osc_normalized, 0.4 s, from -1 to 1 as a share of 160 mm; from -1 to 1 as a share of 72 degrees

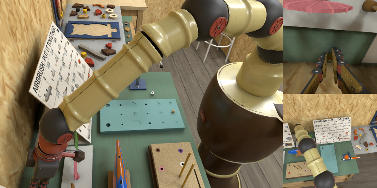R 834 333 28, 35 7 -93, -17 99 1, 11. Base. Camera 618 656 713, -13 -72 -68, -99 9 10

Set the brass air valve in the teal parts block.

[-0.124, -0.011, 0.285, -0.004, 0.040, -0.007, 0.88, 0.000, 0.000, 0.000]
